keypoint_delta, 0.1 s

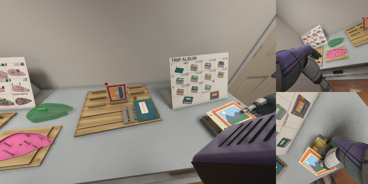R 478 345 283, -93 27 -23, 23 95 19, 0, tips 16 38 125, 21 53 126, 4 53 125, -13 51 121. L -423 89 -107, 0 100 0, 49 0 -87, 96, tips 15 12 123, 21 -106 124, 4 -106 125, -13 -107 122. Base. Head -29 39. Camera 450, 0 63 78, 100 0 0

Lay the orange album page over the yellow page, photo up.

R500501499499498502501506503t500518494i499488495m500499499r501497498 L500500500 B500500500
